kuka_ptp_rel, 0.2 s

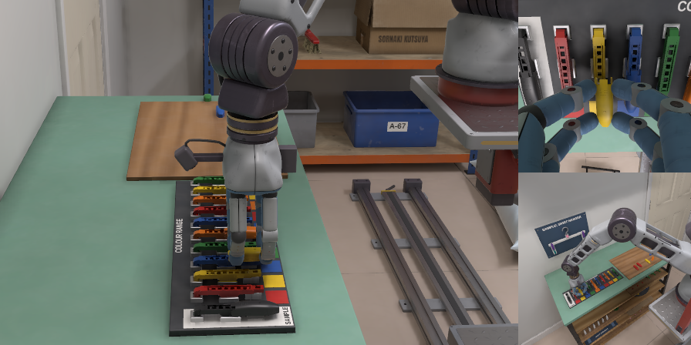R joints -46 52 82 0 46 135, 727 467 54, 0 -1 -100, 1 -100 1, 13, tips 19 -15 146, 18 14 146, -18 14 146, -18 -14 146. Torso joints 434. Base. Camera 797 1325 511, -8 -92 -38, -100 8 2

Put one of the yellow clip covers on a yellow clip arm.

PTP_REL {A1 -0.15, A2 0.55, A3 -0.17, A4 0.03, A5 -0.70, A6 0.65}
GRIP(0.0)
